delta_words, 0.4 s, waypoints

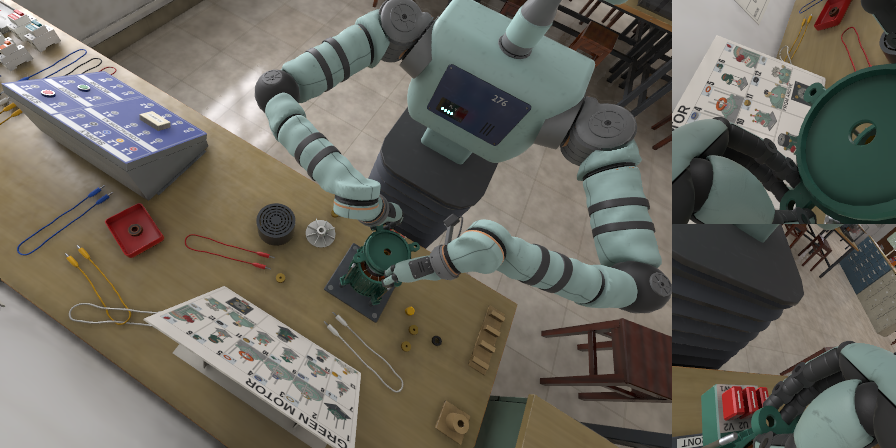R 197 641 320, 0 100 0, 97 0 24, 13, tips 12 26 104, 20 52 105, 5 52 105. L 227 641 195, 0 100 0, 97 0 24, 13, tips 13 -25 104, 20 -51 105, 5 -51 105. Base. Camera 1659, 13 89 44, 99 -15 0

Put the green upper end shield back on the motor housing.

R down 15 tipaway 0 close 13t503517494i498490496m499493497 L right 1 down 15 tipaway 0 close 13t499483494i498509497m499508497 B500500500
